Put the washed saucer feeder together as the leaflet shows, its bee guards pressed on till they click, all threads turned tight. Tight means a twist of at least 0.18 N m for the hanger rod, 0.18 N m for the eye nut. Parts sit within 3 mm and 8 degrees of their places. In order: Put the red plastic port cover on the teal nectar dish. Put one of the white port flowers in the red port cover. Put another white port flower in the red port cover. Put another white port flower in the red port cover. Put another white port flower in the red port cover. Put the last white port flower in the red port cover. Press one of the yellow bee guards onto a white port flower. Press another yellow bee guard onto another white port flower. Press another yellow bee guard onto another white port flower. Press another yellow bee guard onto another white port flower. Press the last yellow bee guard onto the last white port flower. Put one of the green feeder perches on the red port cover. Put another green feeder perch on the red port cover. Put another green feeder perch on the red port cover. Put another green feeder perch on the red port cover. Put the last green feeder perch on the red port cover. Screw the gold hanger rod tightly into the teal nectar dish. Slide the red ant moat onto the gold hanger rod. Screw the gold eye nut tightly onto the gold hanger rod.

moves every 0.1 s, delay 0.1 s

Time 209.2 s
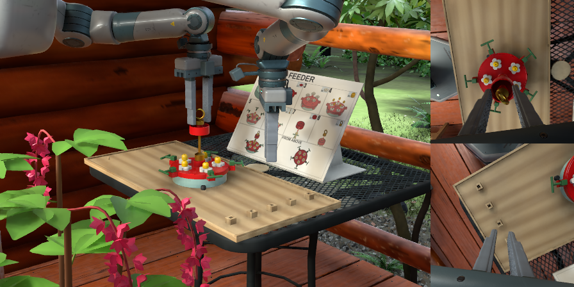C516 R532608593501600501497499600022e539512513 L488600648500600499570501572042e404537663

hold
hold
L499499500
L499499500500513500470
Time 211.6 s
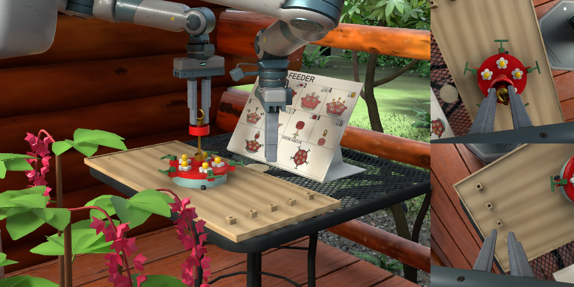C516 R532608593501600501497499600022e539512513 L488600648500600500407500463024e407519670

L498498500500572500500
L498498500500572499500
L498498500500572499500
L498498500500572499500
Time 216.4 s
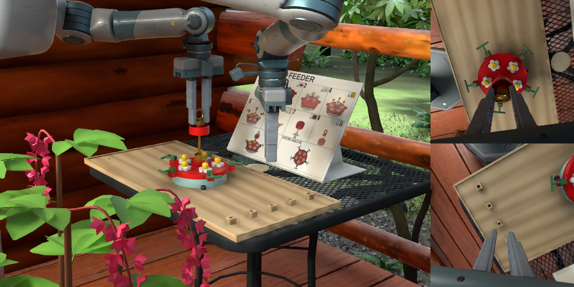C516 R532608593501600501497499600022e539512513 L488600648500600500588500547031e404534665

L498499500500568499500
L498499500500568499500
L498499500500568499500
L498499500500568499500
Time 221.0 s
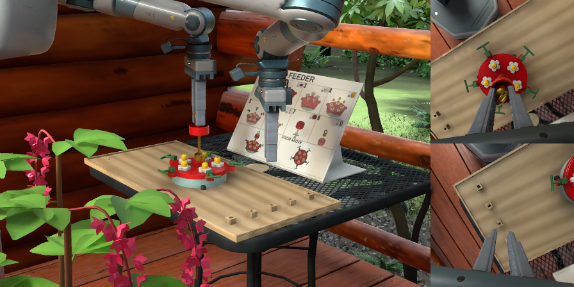C516 R532608593501600501497499600022e539512513 L488600648500600500476500597025e408514671

hold
hold
L499499500500478500518
L499498500500455500500
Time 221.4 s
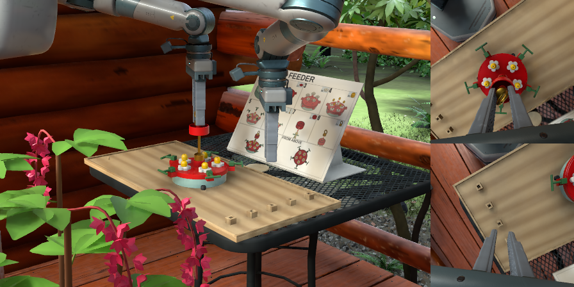C516 R532608593501600501497499600022e539512513 L488600648500600500477500597029e408514671

L499498499500437500500
L498498499500432500500e500509497
L498498499500431500500
L498498499500434500500
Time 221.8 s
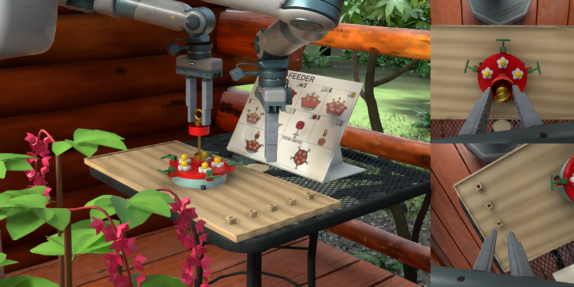C516 R532608593501600501497499600022e539512513 L488600648500600500420500561042e408515670

L498499500500452500500
hold
hold
L499499499
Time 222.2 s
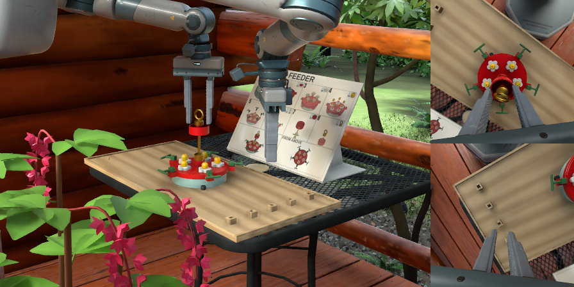C516 R532608593501600501497499600022e539512513 L488600648500600500401500513042e407517670

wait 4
L499499499
hold
hold
L498500499500510500470
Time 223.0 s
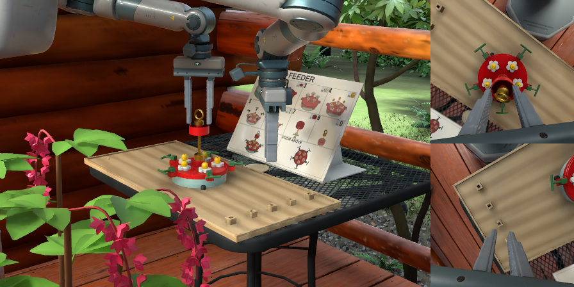C516 R532608593501600501497499600022e539512513 L488600648500600500401500513042e407517670

L498500499500520500500
L499501499500528500500
L499501499500529500500
L499501499500522500500
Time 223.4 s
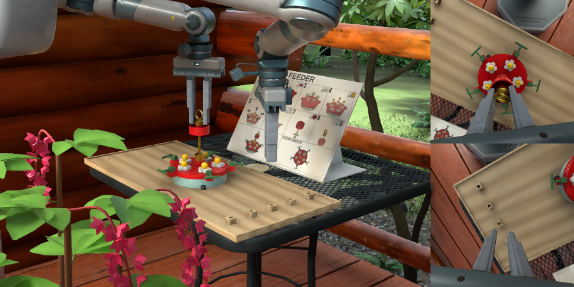C516 R532608593501600501497499600022e539512513 L488600648500600500406500533028e407516670

hold
hold
hold
hold
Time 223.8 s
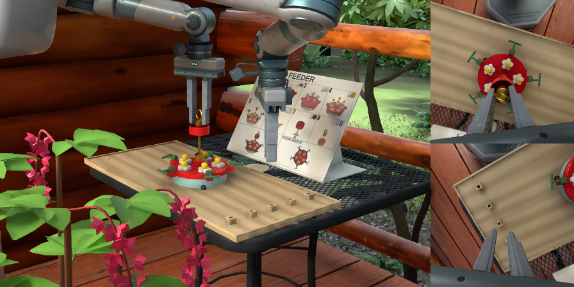C516 R532608593501600501497499600022e539512513 L488600648500600500411500546028e408516670

L499499500500500500500
hold
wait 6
L499499499500500500516
hold
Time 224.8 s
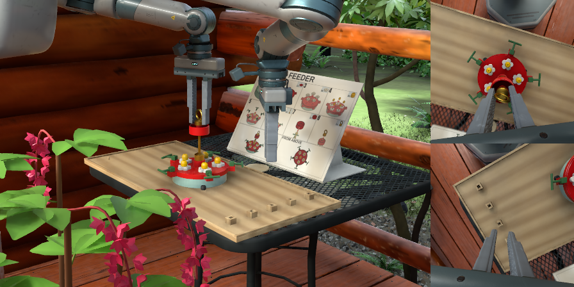C516 R532608593501600501497499600022e539512513 L488600648499600500411500546028e408516670

hold
L498493500500501499500
L498483500500502499500
L498467500
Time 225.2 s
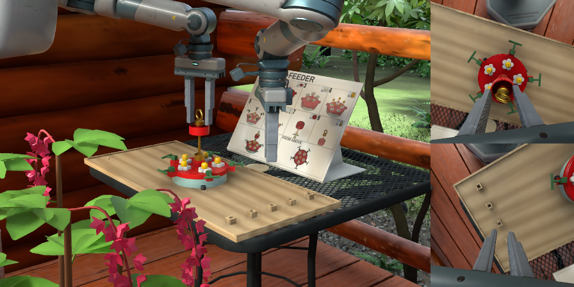C516 R532608593501600501497499600022e539512513 L488600647499600499411500546044e408516670

L498452499
L492449507
L482458520
L471475534
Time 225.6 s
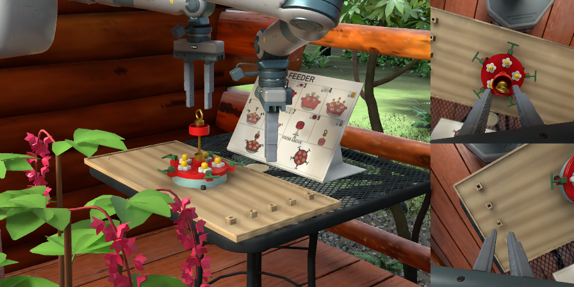C516 R532608593501600501497499600022e539512513 L488587648500600500412501547044e407508673

L464490544
L461500548
L462504547
L467505539
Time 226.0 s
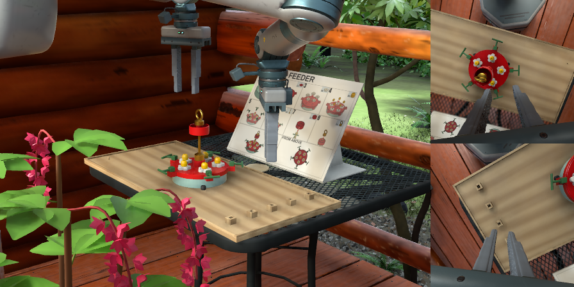C516 R532608593501600501497499600022e539512513 L478581661500600500412501547044e395504683

L475504529
L484503518
L491501509
hold
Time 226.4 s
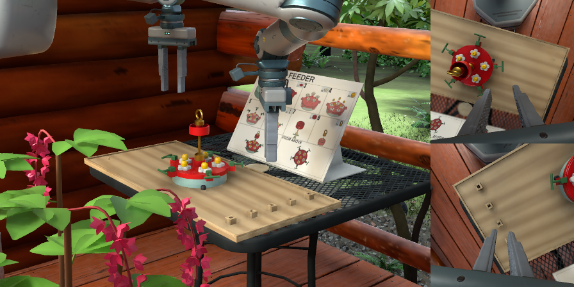C516 R532608593501600501497499600022e539512512 L469583673500600499412501547044e385505690

hold
hold
hold
hold
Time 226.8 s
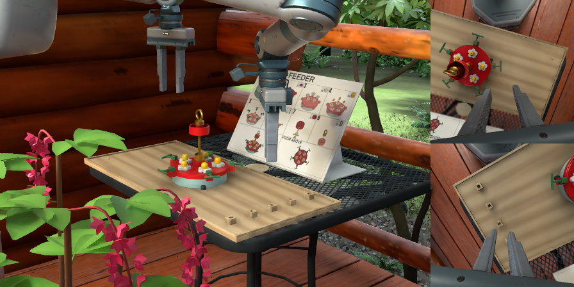C516 R532608593501600501497499600022e539512513 L468583673500600499412500547044e385505690

hold
hold
hold
hold
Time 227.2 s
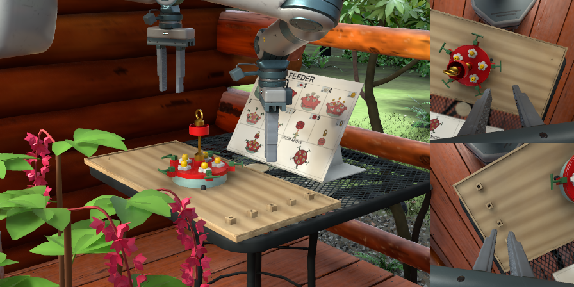C516 R532608593501600501497499600022e539512513 L468583673500600499412500547044e385505690

hold
